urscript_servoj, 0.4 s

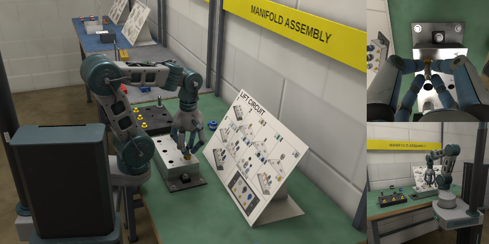R joints 102 -37 -25 136 1 69 -126, 109 -347 1011, 0 0 -100, 49 87 0, 22, tips 0 -21 157, 20 0 157, 0 20 157, -20 0 157. Torso joints 577. Base. Camera -922 -248 1701, 87 -7 -49, -7 -100 1
servoj([1.7756, -0.6394, -0.4340, 2.3722, 0.0113, 1.2052, -2.2041])
rq_move(220)
set_thumb([0.000, -0.021, 0.157])
set_index([0.020, 0.000, 0.157])
set_middle([0.000, 0.020, 0.157])
set_ring([-0.020, 0.000, 0.157])
set_torso([0.577])
set_base([0.000, 0.000, 0.0000])

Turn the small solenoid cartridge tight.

servoj([1.8847, -0.8171, -0.3853, 2.3334, 0.0161, 1.1941, -2.9432])
rq_move(239)
set_thumb([0.000, -0.014, 0.157])
set_index([0.015, 0.000, 0.157])
set_middle([0.000, 0.013, 0.157])
set_ring([-0.013, 0.000, 0.157])
set_base([0.000, 0.000, -0.0005])
